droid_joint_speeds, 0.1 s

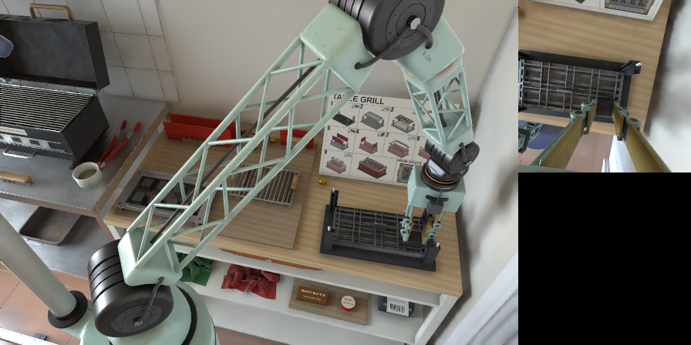R joints 42 44 107 -1 29 -53, 584 -510 88, 0 0 -100, 19 -98 0, 39. Torso joints 153. Base. Camera -176 -402 1054, 61 32 -72, 41 -91 -5

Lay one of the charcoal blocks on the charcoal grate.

[0.00, 0.00, 0.00, 0.00, 0.00, 0.00, 0.83, 0.000, 0.000, 0.000, 0.00]
